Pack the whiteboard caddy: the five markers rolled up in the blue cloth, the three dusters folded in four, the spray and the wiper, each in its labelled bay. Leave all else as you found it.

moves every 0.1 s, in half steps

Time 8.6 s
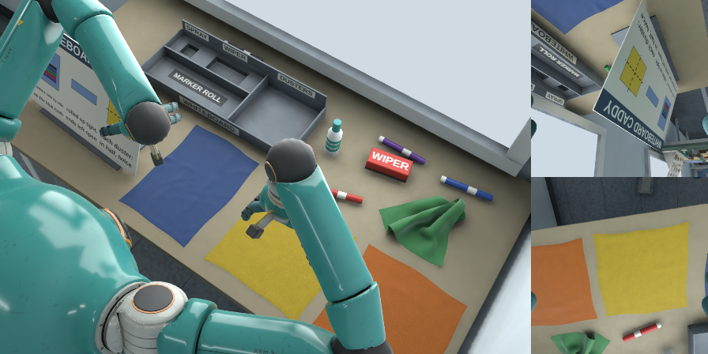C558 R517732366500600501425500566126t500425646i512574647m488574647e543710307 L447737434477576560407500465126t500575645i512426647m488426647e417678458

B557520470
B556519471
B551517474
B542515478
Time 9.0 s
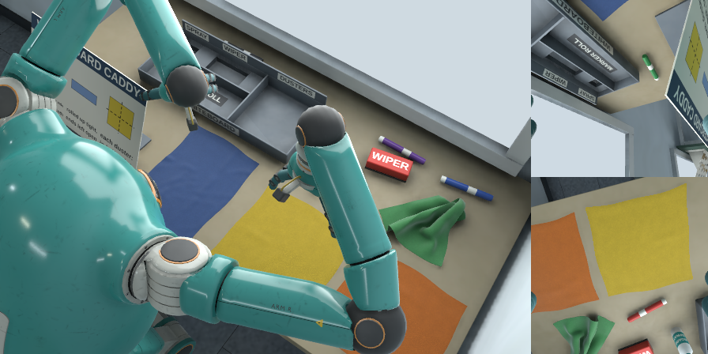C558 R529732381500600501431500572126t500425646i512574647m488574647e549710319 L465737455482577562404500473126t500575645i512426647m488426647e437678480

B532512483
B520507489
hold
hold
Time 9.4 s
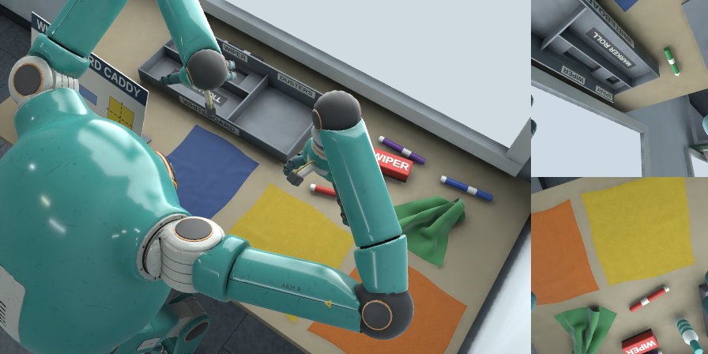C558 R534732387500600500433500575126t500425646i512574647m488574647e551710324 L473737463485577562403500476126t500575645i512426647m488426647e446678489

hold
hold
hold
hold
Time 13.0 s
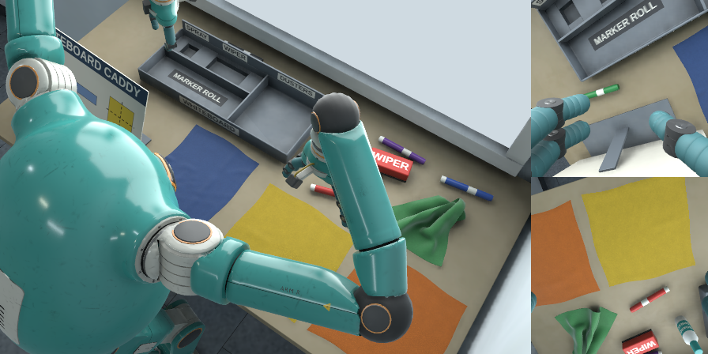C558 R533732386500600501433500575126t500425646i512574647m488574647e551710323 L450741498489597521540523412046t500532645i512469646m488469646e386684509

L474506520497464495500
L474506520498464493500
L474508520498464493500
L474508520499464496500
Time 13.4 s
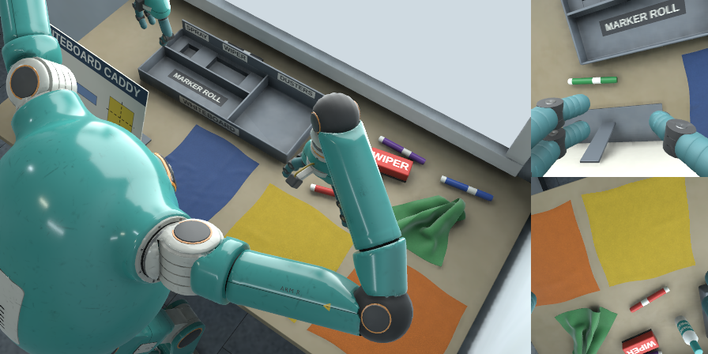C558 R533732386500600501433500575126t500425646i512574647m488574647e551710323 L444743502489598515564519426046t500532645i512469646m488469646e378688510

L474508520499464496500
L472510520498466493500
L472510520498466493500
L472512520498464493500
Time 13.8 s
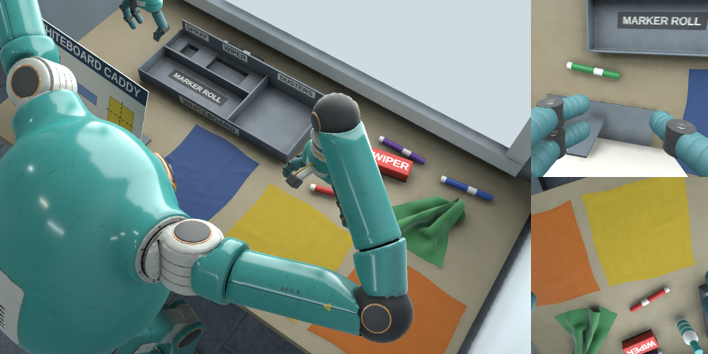C558 R533732386500600501433500575126t500425646i512574647m488574647e551710323 L438745506490599510583514445046t500532645i512469646m488469646e370692509

L475512519499464496500
L475512519499464496500
L477512519498464493500
L477514519498464493500
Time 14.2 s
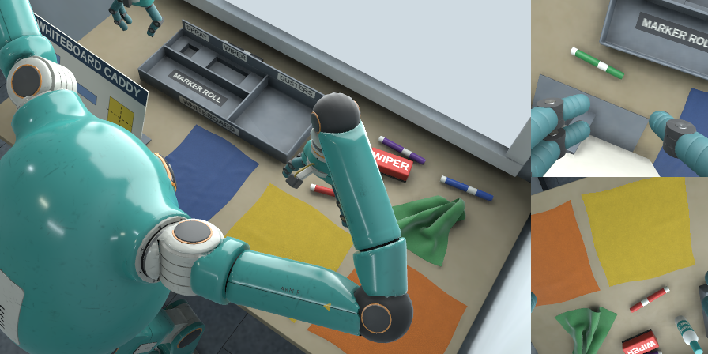C558 R533732386500600501433500575126t500425646i512574647m488574647e551710323 L432748510492600506595509470046t500532645i512469646m488469646e363696507

L475514519498466493500
L477516517498466493500
L477516517497464495500
L478518515499464496500
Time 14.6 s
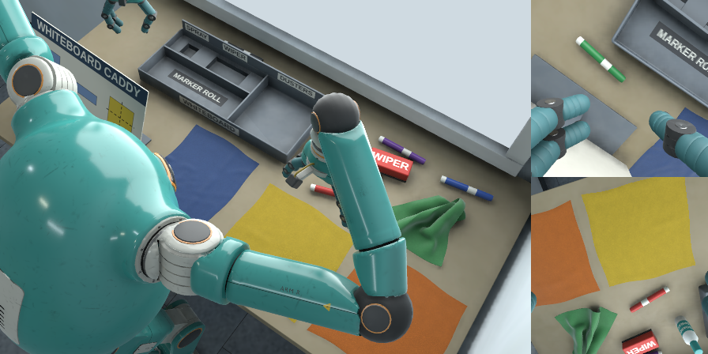C558 R533732386500600501433500575126t500425646i512574647m488574647e551710323 L427751514496600502600504497046t500532645i512469646m488469646e356700504

L480518514499464494500
L480518514497466495500
L481522512499464498500e480518491
L483528510498464500500e482516491
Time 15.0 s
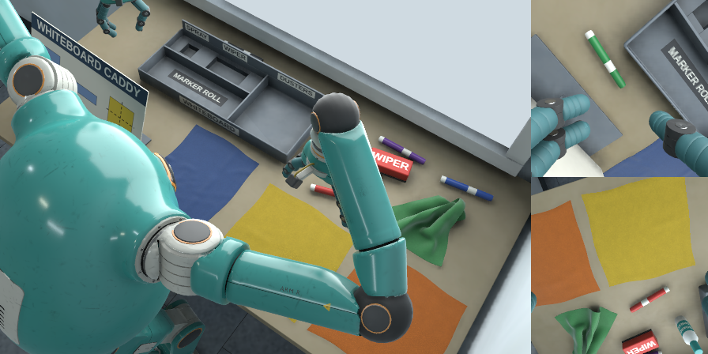C558 R533732386500600501433500575126t500425646i512574647m488574647e551710323 L423756517499600500597501524046t500532645i512469646m488469646e351704502

L483532510498464500500e487512493
L482538508500464502500e489510493
L482546506499464504500
L483552504497464503500
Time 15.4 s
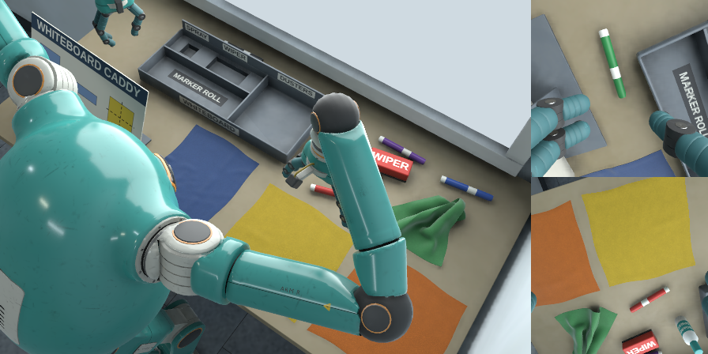C558 R533732386500600501433500575126t500425646i512574647m488574647e551710323 L419764519498600498587503550046t500532645i512469646m488469646e348706500

L483554504500464502500
L483554502500466502500
L487544501500472502500
L491532502500480502500
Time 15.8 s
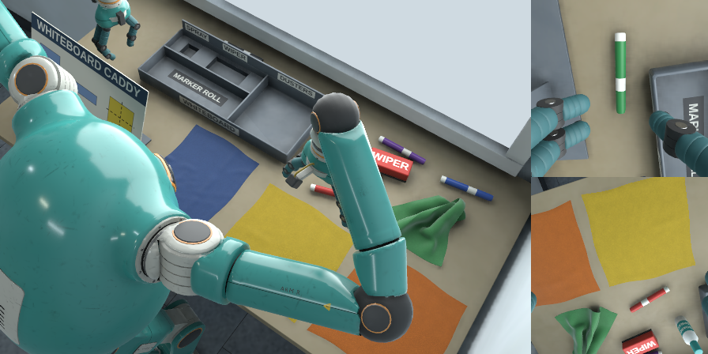C558 R533732386500600501433500575126t500425646i512574647m488574647e551710323 L415776519497600496571505570046t500532645i512469646m488469646e347707499

L496516501500490500500
hold
L500500500500500500500
hold
hold
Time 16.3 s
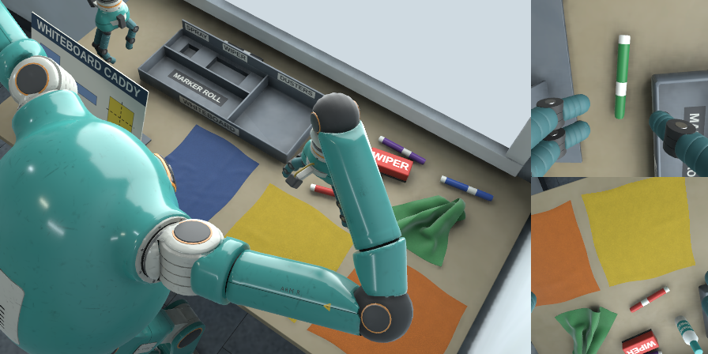C558 R533732386500600501433500575126t500425646i512574647m488574647e551710323 L415778519497600496568505573046t500532645i512469646m488469646e347707499

hold
Le504494501
hold
Le504484499
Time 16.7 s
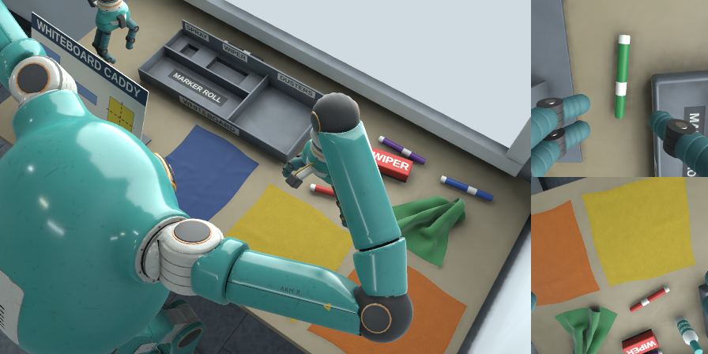C558 R533732386500600501433500575126t500425646i512574647m488574647e551710323 L415778519497600496568505573046t500532645i512469646m488469646e347706499

hold
L500502498e504486499
Le506488499
hold
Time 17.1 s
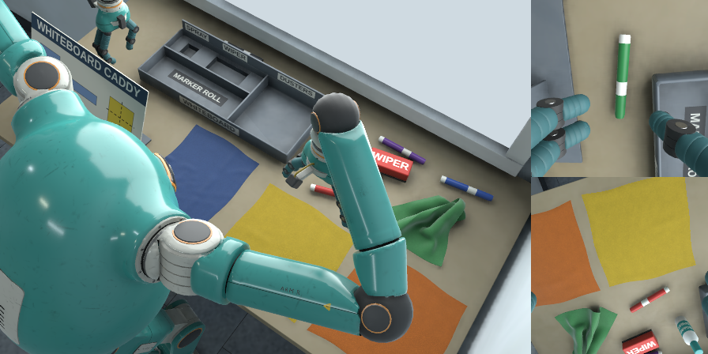C558 R533732386500600501433500575126t500425646i512574647m488574647e551710323 L415778519496600496568505573046t500532645i512469646m488469646e348703499

Le504490499
hold
Le505486497
hold
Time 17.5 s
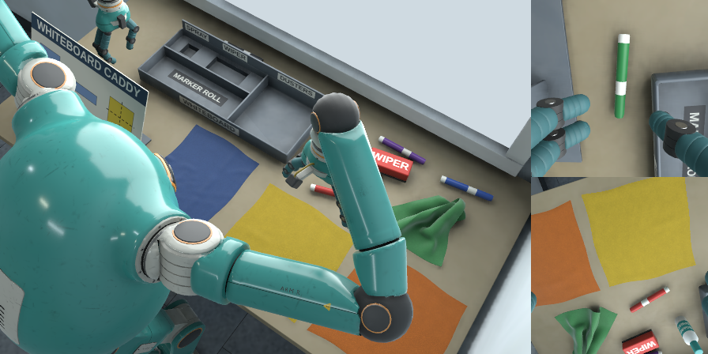C558 R533732386500600501433500575126t500425646i512574647m488574647e551710323 L415778519496600496568505573046t500532645i512469646m488469646e349700499

Le505486497
hold
L498502500498500500500e505486497
Le507480496
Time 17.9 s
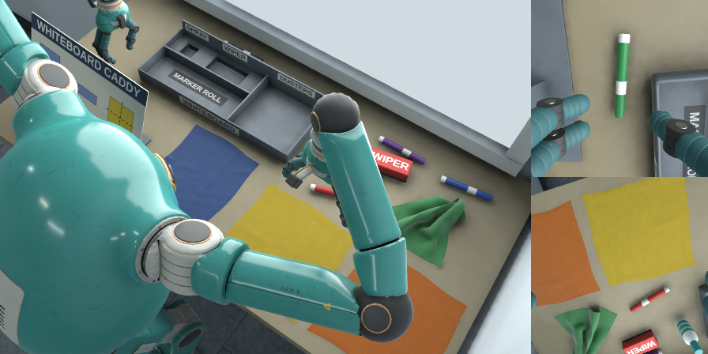C558 R533732386500600501433500575126t500425646i512574647m488574647e551710323 L415778519497600496568505573046t500532645i512469646m488469646e350698498

hold
Le507486498
Le509482496
Le510480494
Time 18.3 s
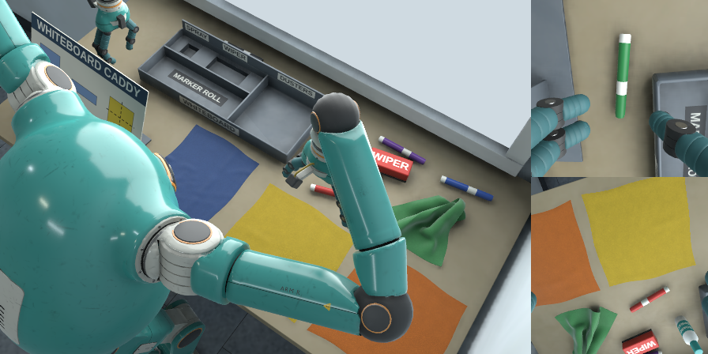C558 R533732386500600501433500575126t500425646i512574647m488574647e551710323 L415778519497600496568505573046t500532645i512469646m488469646e351694497

Le510480494
Le512478495
Le512476493
Le516474492
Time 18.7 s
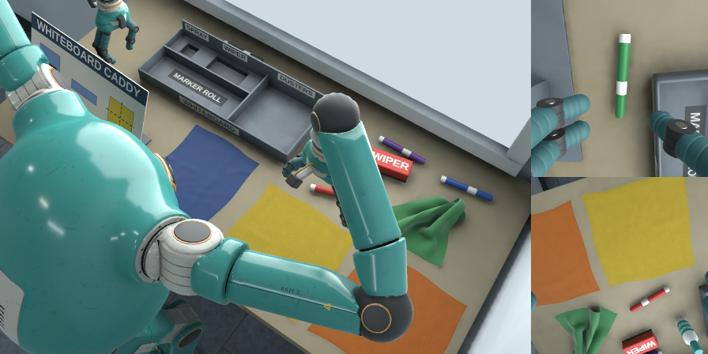C558 R533732386500600501433500575126t500425646i512574647m488574647e551710323 L415778519497600496568505573046t500532645i512469646m488469646e354689496

Le519468490
L500500500e516474492
Le509486496
hold
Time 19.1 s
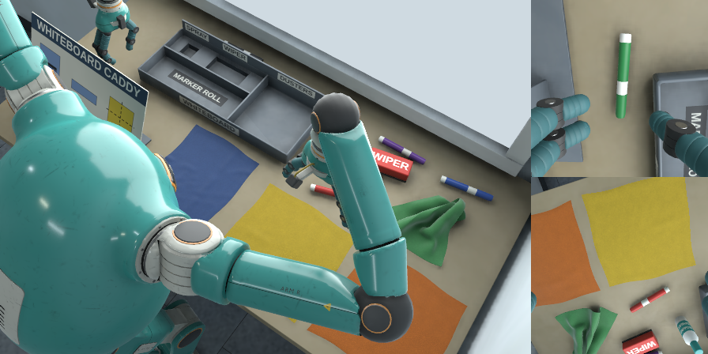C558 R533732386500600501433500575126t500425646i512574647m488574647e551710323 L415778519497600496568505573046t500532645i512469646m488469646e357684495

hold
hold
hold
L495514503500498500500t500495500i500505500m500505500
L491530504
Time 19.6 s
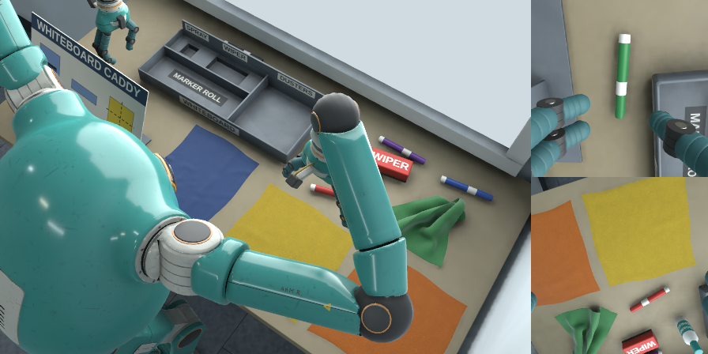C558 R533732386500600501433500575126t500425646i512574647m488574647e551710323 L415779520497600496568505573044t500531645i512470646m488470646e357685495

L486546507t500495500
L483558510t500496499
L483562510500498500500t500491498i500507499m500507499
L484562508t500498500i500502500m500502500
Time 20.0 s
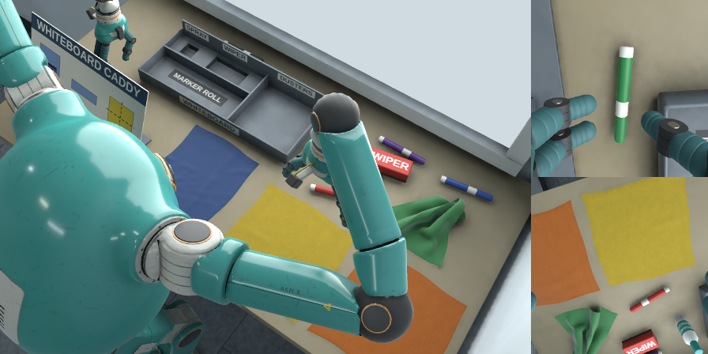C558 R533732386500600501433500575126t500425646i512574647m488574647e551710323 L411791522497600495567506574032t500524645i512475646m488475646e357690499

L485550509t500502501i500500501m500500501
L488534505i500498501m500498501
L495518503
hold
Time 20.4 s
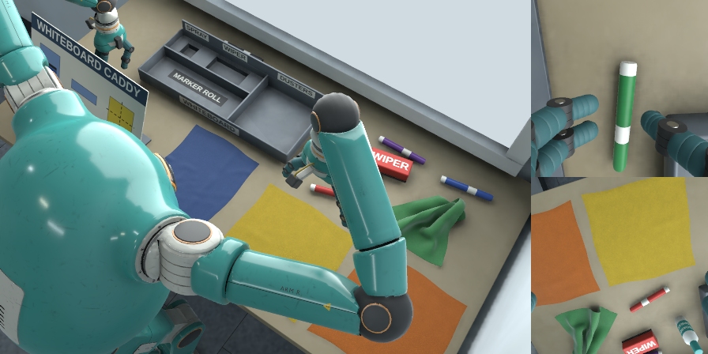C558 R533732386500600501433500575126t500425646i512574647m488574647e551710323 L409799523497600496567505574033t500526645i512476647m488476647e356696502

hold
hold
L500508500
L500518500
L500528502502500499500
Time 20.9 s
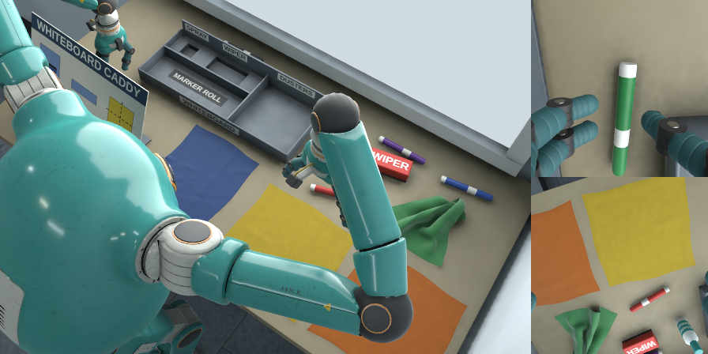C558 R533732386500600501433500575126t500425646i512574647m488574647e551710323 L409801523497600496567505574033t500526646i512476647m488476647e356698502

L500534502
L501538502502500499500
L501536502
L501530502502502499500
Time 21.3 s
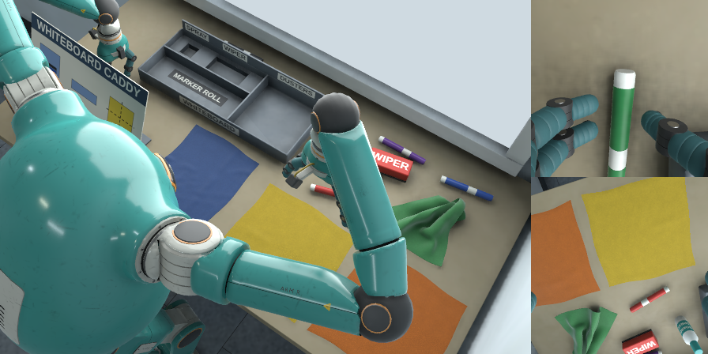C558 R533732386500600501433500575126t500425646i512574647m488574647e551710323 L409809524498600497567504574033t500526646i512476647m488476647e355705505

L500522500
L500510500
hold
hold
Lt500497501i500505500m500505500
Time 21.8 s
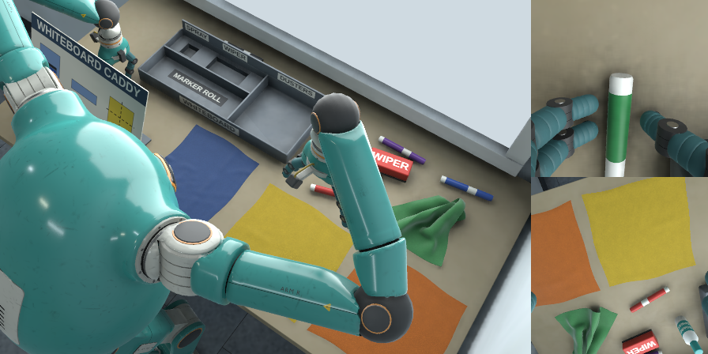C558 R533732386500600501433500575126t500425646i512574647m488574647e551710323 L409811524499600499568502574032t500525645i512476647m488476647e355707505

Lt500496501i500506500m500506500
L499506498
Lt500495500i500506500m500506500
Lt500494500i500506500m500506500
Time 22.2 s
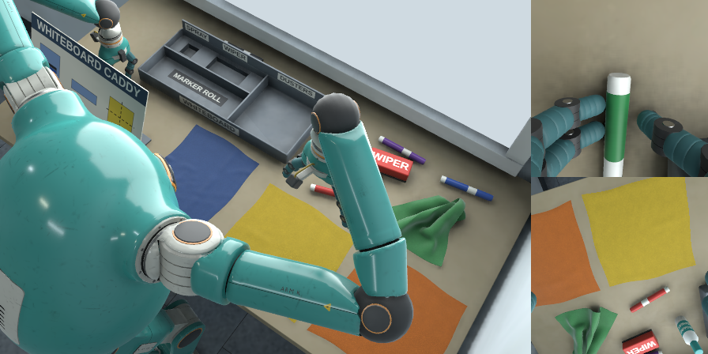C558 R533732386500600501433500575126t500425646i512574647m488574647e551710323 L410811524499600499568501573023t500522646i512482647m488482647e355707505

Li500506500m500506500
Lt500494500i500506500m500506500
Lt500497500i500506500m500506500
Lt500496499i500503499m500503499
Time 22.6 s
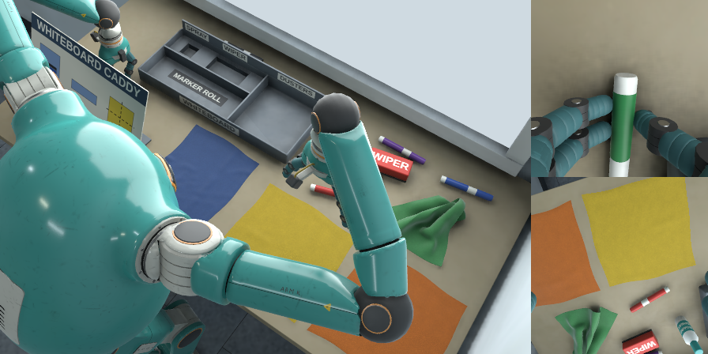C558 R533732386500600501433500575126t500425646i512574647m488574647e551710323 L410811524499600499568501573015t500519646i512487648m488487648e355707505

Lt500491496i500505497m500505497
Lt500486494i500508495m500508495
Lt500485494i500509496m500509496
Lt500487495
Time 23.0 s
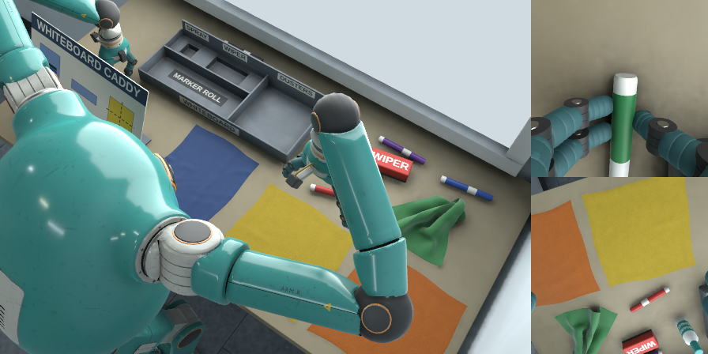C558 R533732386500600501433500575126t500425646i512574647m488574647e551710323 L410811524499600499568501573013t500518645i512488646m488488646e355707505

hold
hold
L497502497
L497498497
L497486497
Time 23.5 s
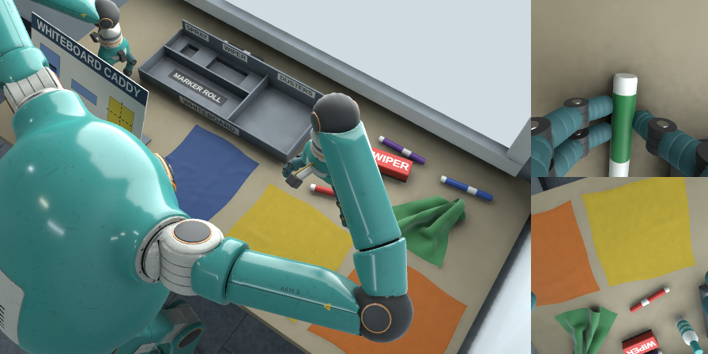C558 R533732386500600501433500575126t500425646i512574647m488574647e551710323 L409811524498600498568502574013t500518645i512488646m488488646e355707505

L498472500
L502460500
L502452500
L504436499
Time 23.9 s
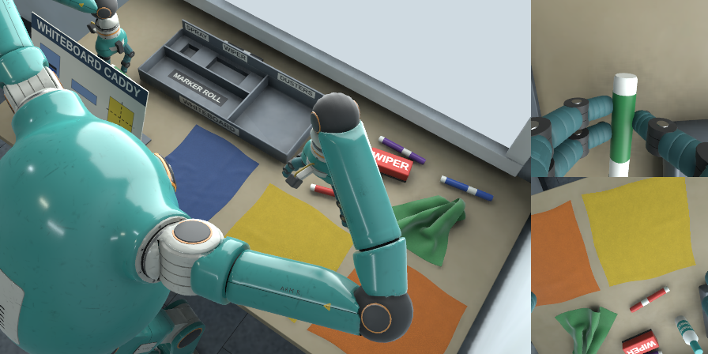C558 R533732386500600501433500575126t500425646i512574647m488574647e551710323 L409801524498600498568502573013t500518645i512488646m488487646e356698503

L506428499
L508434500
L506448499
L504472499
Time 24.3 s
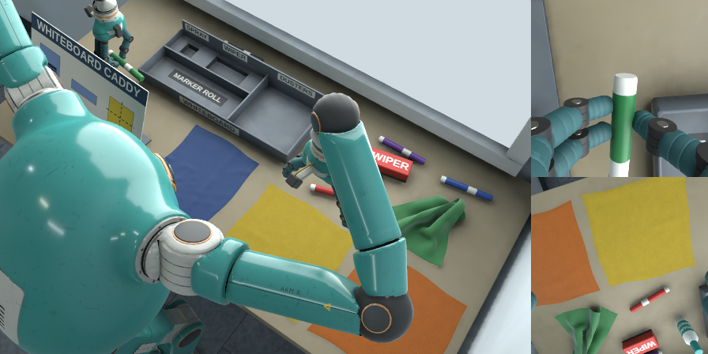C558 R533732386500600501433500575126t500425646i512574647m488574647e551710323 L411788524498600499568502573013t500518645i512488646m488488646e358687497

L500492500
L500500500
hold
L502498499
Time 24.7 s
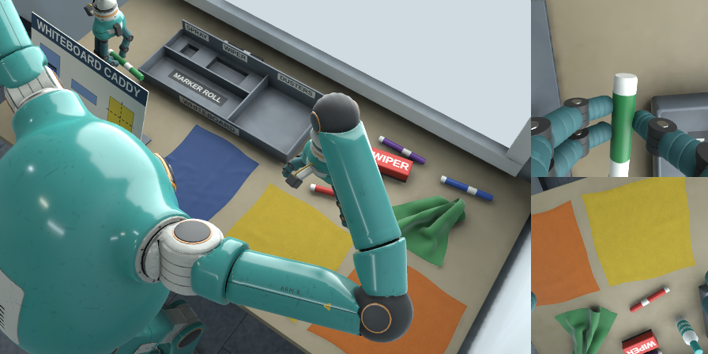C558 R533732386500600501433500575126t500425646i512574647m488574647e551710323 L411787523498600498568503573013t500518645i512488646m488488646e358686497

L514488493500498500500
L529476482
L546462470500498498500
L557454462502496499500
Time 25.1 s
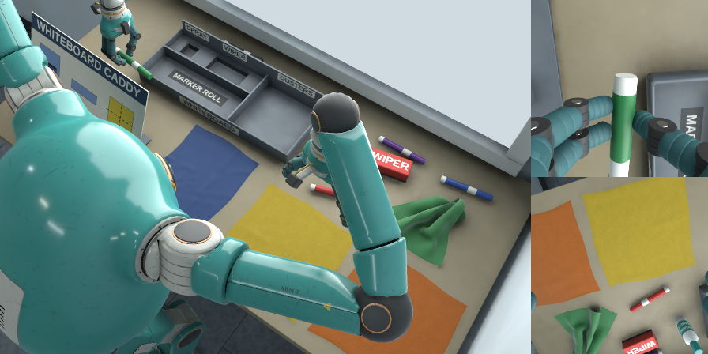C558 R533732386500600501433500575126t500425646i512574647m488574647e551710323 L419781519499600499567501575013t500518645i512488646m488488646e358686497

L560460457e498538524
L560468457500496500500e493578544
L550478465e488626557
L535488474500496498500e499646553
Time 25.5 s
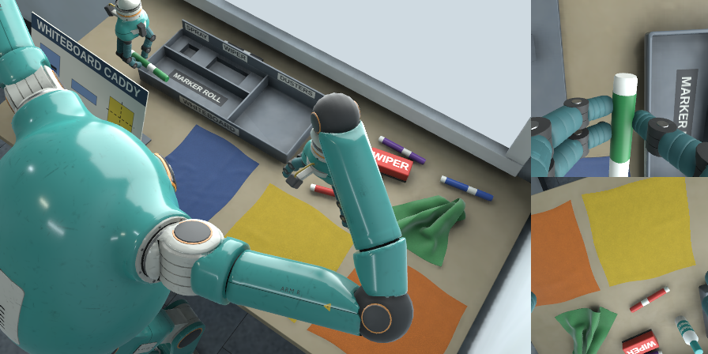C558 R533732386500600501433500575126t500425646i512574647m488574647e551710323 L430775510499600499565501576013t500518645i512488646m488488646e357703505

L537492476
L533494475
L543492467500498500500
L557492452
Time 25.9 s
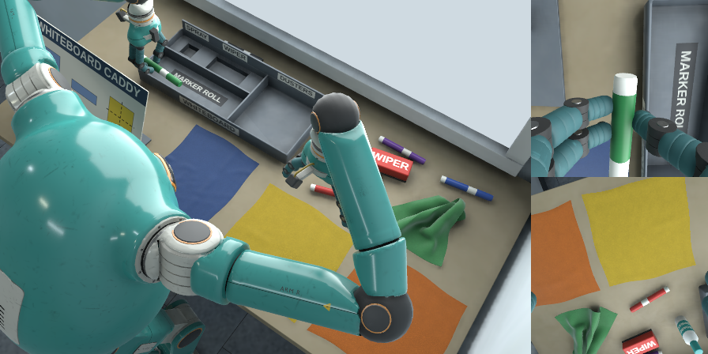C558 R533732386500600501433500575126t500425646i512574647m488574647e551710323 L439773504500600500563500578013t500518645i512488646m488488646e364724513

L566492442500498500500e599554535
L569492439500496500500e598520528
L567494438500496500500e598498520
L562496439500496500500e591492514
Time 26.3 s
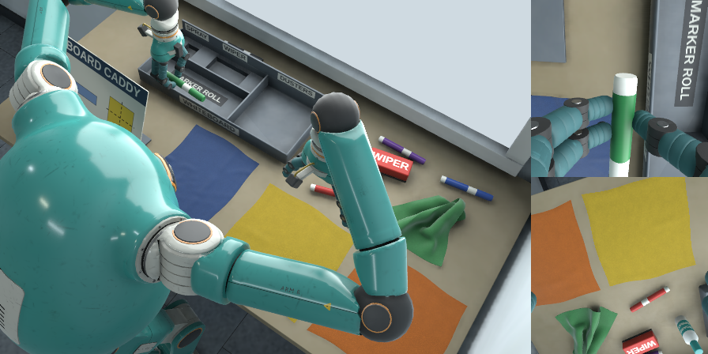C558 R533732386501600501433500575126t500425646i512574647m488574647e551710324 L454771490500600500561500579013t500518645i512488646m488487646e386730520

L557504438e589498507
L551512434498498500500e588508501
L542522428498498500500e583506496
L536530422e583512490
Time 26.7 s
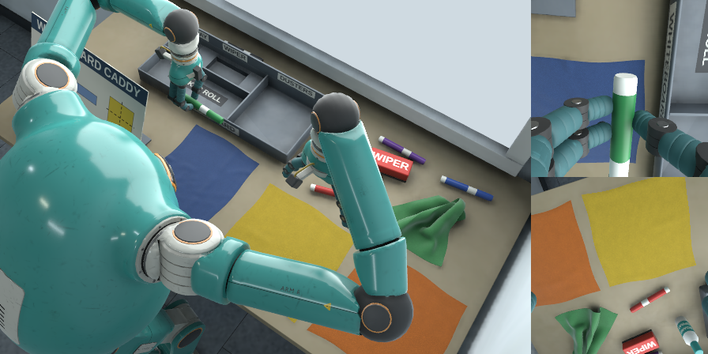C558 R533732386500600501433500575126t500425646i512574647m488574647e551710324 L465775475499600500559500580013t500518645i512488646m488488646e405731521

L528530429500498498500e573520487
L520528443
L511518464
hold
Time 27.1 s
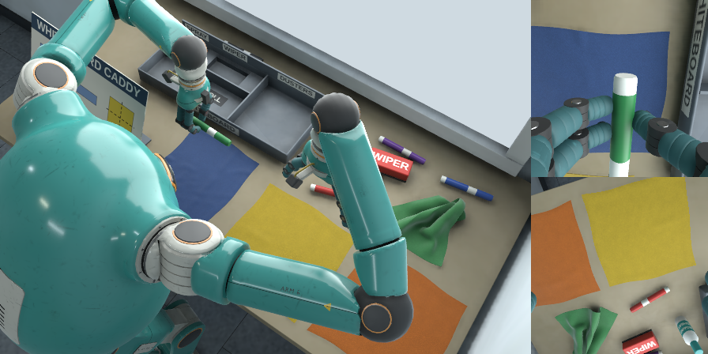C558 R533732386500600501433500575126t500425646i512574647m488574647e551710324 L469780464500600501559500581013t500518645i512488646m488487646e419735518

L500502498
hold
L500500500
Le498482501
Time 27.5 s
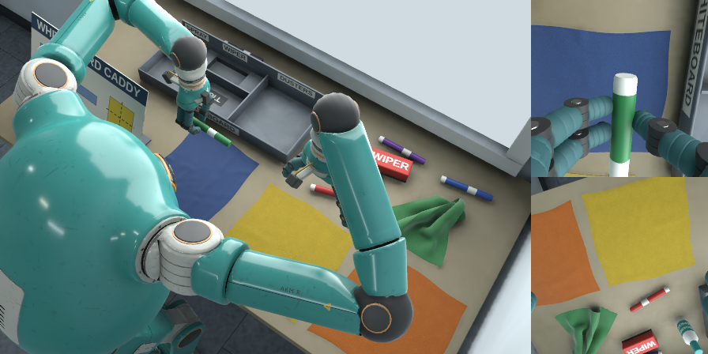C558 R533732386500600501433500575126t500425646i512574647m488574647e551710323 L469780464500600500559500581013t500518645i512488646m488487646e419735518

Le497450503
Le495430505
Le496428501
Le496432499
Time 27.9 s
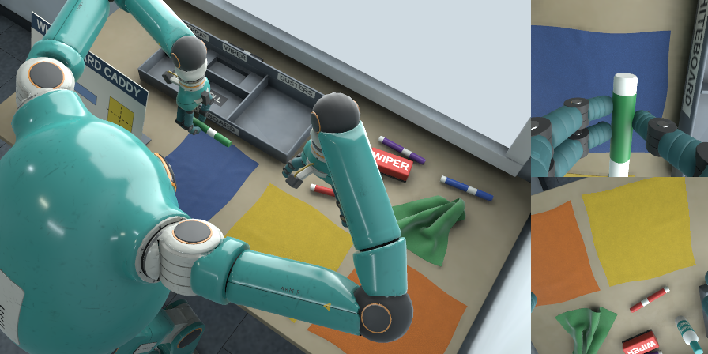C558 R533732386500600501433500575126t500425646i512574647m488574647e551710323 L469780464500600500559499581013t500518645i512488646m488488646e418722519

Le497432495
Le498432493
Le501432488
L500500500500500502500e506438485
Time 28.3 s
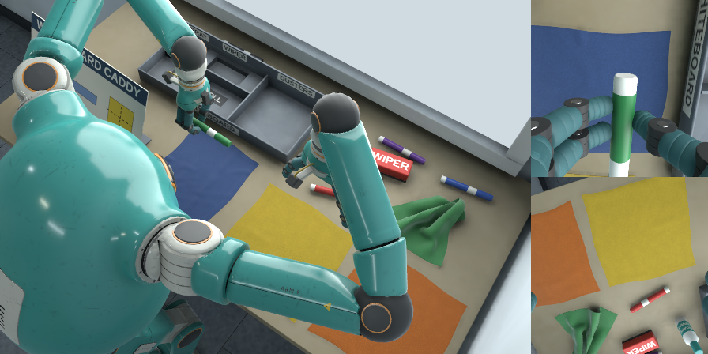C558 R533732386500600501433500575126t500425646i512574647m488574647e551710324 L469780464500600500559500581013t500518645i512488646m488487646e418708517

Le506438483
Re498494493 Le505438479
Re501504502 L498502500e506438477
Le506440475
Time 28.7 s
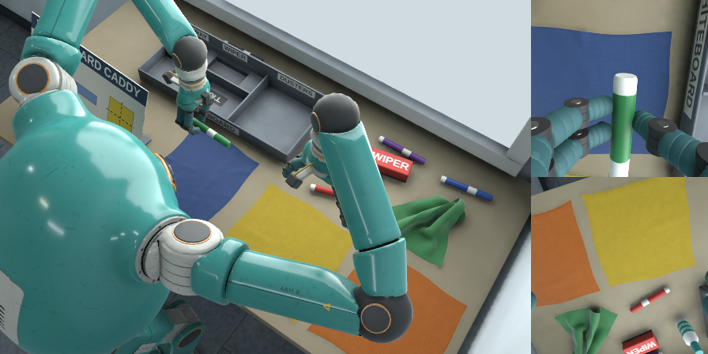C558 R533732386500600501433500575126t500425646i512574647m488574647e551710323 L469781464500600500559500581013t500518645i512488646m488487646e419694512

Le507438471
L500498502e511438466
Le513442462
Le514442458
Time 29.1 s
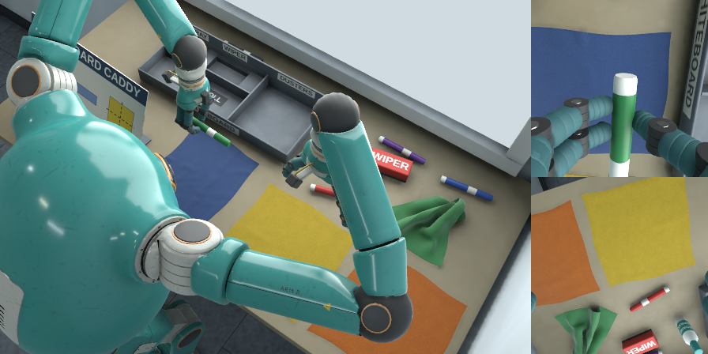C558 R533732386500600501433500575126t500425646i512574647m488574647e551709323 L469780464500600500559500581013t500518645i512488646m488487646e422681505

Le512460468
hold
hold
hold
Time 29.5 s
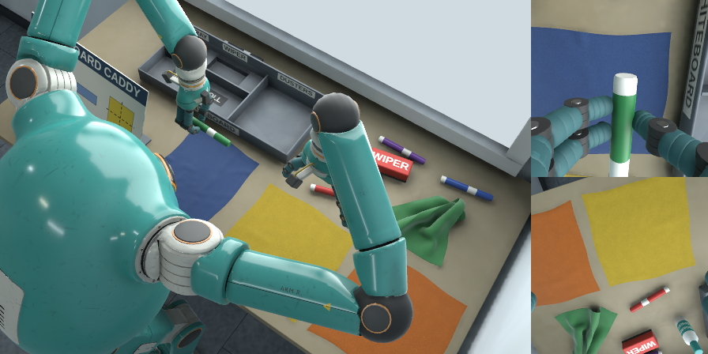C558 R533732386500600501433500575126t500425646i512574647m488574647e551710323 L469780464500600500559500581013t500518645i512488646m488487646e423676501

hold
L497512495e507512506
L493528488e516526512
L486544480e529530507
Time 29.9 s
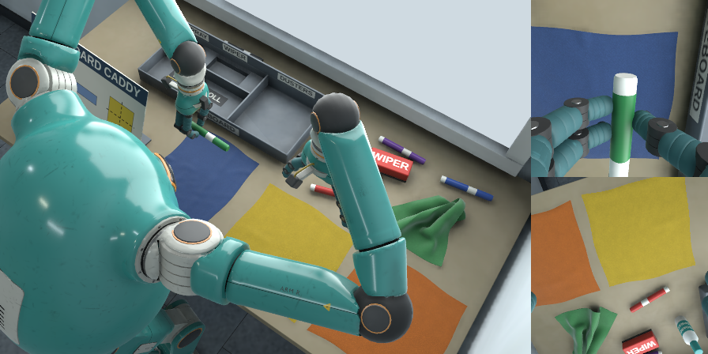C558 R533732386500600501433500575126t500425646i512574647m488574647e551710323 L468784463500600500559500581013t500518645i512488646m488488646e425678502

L483554475
L482558473
L484558473
L486546480
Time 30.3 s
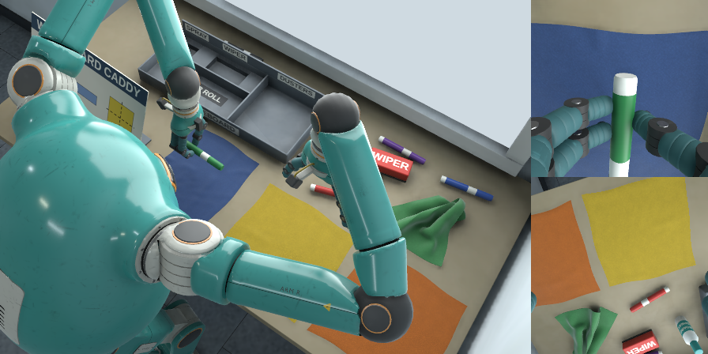C558 R533732386500600501433500575126t500425646i512574647m488574647e551710323 L464797457500600500559500581013t500518645i512488646m488487646e435685502

L489532485
L494516492
L499506498
hold
hold
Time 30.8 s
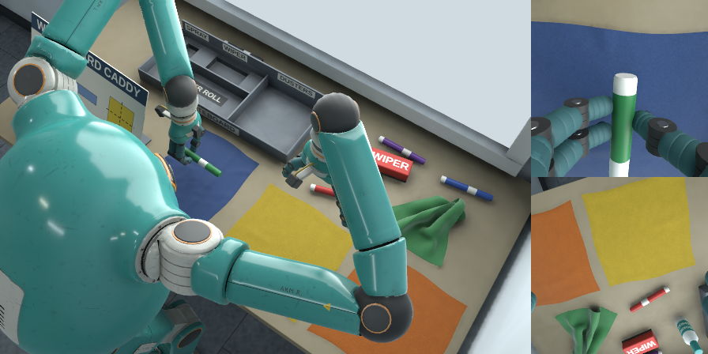C558 R533732386500600501433500575126t500425646i512574647m488574647e551710323 L463800455500600500559500581013t500518645i512488646m488487646e438689502

L500506500
L498514500
L499522498e515514498
L499526498e517518498
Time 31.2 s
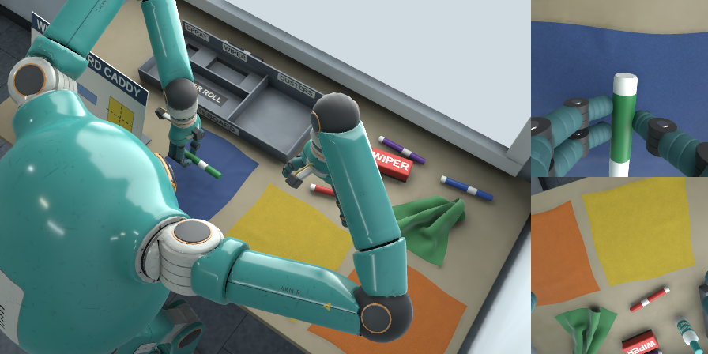C558 R533732386500600501433500575126t500425646i512574647m488574647e551710323 L463803455500600500559500581013t500518645i512488646m488487646e440691501

L497530497e516524502
L497530497
L499524498
L500516498
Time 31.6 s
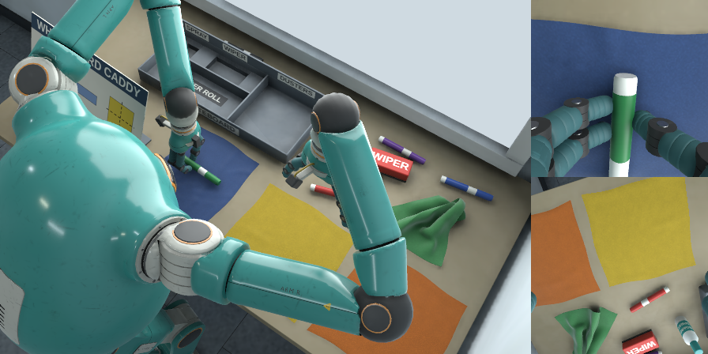C558 R533732386500600501433500575126t500425646i512574647m488574647e551710323 L463809455500600500559500581013t500518645i512488646m488487646e443696502

hold
hold
L500500500
hold
hold
